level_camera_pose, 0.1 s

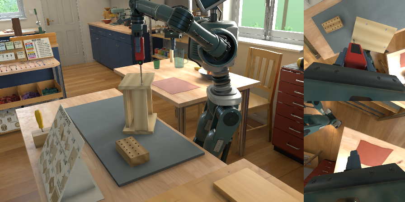R 132 388 1971, 0 100 -1, -88 0 48, 0. L -76 261 1354, -3 100 0, 10 0 100, 42. Base. Camera 737, -2 37 93, 100 5 0
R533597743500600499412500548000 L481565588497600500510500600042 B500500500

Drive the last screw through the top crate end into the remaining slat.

R532597743500600500412501548000 L480570588498600500511500599032
